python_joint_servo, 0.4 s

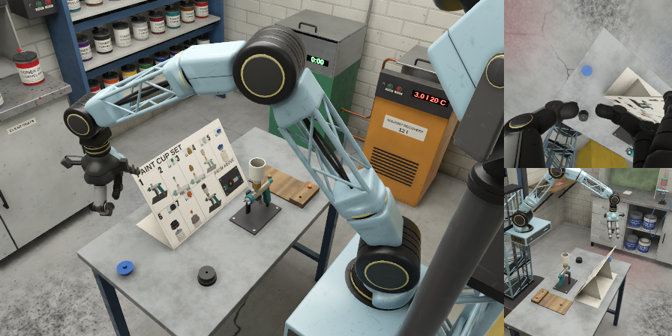R joints -19 32 3 87 -2 62 78, 730 267 300, -1 -1 -100, 58 -82 0, 26, tips 0 -27 158, 30 124 157, 0 22 160, -30 125 157. Torso joints 500. Base. Camera -54 656 1064, 48 -62 -62, -78 -63 2
arm.servo_j([-0.339, 0.554, 0.058, 1.521, -0.038, 1.076, 1.364])
arm.gripper.move(0.026)
arm.move_thumb(0.000, -0.027, 0.158)
arm.move_index(0.030, 0.124, 0.157)
arm.move_middle(0.000, 0.022, 0.160)
arm.move_ring(-0.030, 0.125, 0.157)
torso.move(0.500)
base.move(0.000, 0.000, 0.000)

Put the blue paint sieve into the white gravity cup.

arm.servo_j([-0.354, 0.671, 0.057, 1.550, -0.051, 0.923, 1.334])
arm.gripper.move(0.021)
arm.move_thumb(0.000, -0.026, 0.158)
arm.move_index(0.030, 0.125, 0.157)
arm.move_ring(-0.030, 0.125, 0.156)
